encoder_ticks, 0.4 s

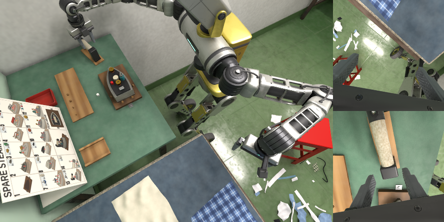R joints 91 50 -79 71 -93 101 89, 529 -355 127, 0 0 -100, -93 -37 0, 52. L joints 90 144 -71 133 -77 104 -155, 90 479 146, 0 0 -100, 57 -82 0, 110. Torso joints 371. Base. Camera 428 502 863, -15 -40 -90, -92 39 -1
3079,2614,1151,2854,984,3199,3059,52,3072,3690,1240,3557,1175,3231,283,110,371,0,0,2048

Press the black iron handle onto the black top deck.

3052,2621,1146,2863,978,3169,3060,52,3072,3691,1241,3557,1175,3231,283,110,371,0,0,2048
